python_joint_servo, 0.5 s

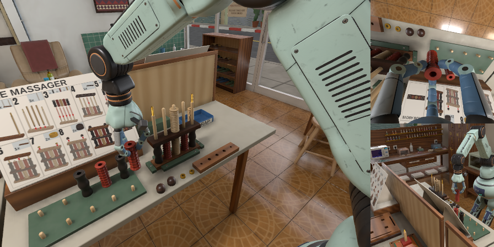R joints -22 25 88 -4 59 -46, 487 195 1007, 0 0 -100, 35 94 0, 27, tips 0 -20 146, 19 11 146, -19 12 146. Torso joints 268. Base. Camera 31 322 1360, 69 -50 -53, -59 -80 -2
arm.servo_j([-0.380, 0.445, 1.538, -0.064, 1.030, -0.805])
arm.gripper.move(0.027)
arm.move_thumb(0.000, -0.020, 0.146)
arm.move_index(0.019, 0.011, 0.146)
arm.move_middle(-0.019, 0.012, 0.146)
torso.move(0.268)
base.move(0.000, 0.000, 0.000)

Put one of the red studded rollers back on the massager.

arm.servo_j([-0.193, 0.296, 1.512, -0.033, 1.201, -1.010])
arm.gripper.move(0.013)
arm.move_thumb(0.000, -0.008, 0.141)
arm.move_index(0.004, 0.002, 0.139)
arm.move_middle(-0.005, 0.003, 0.139)
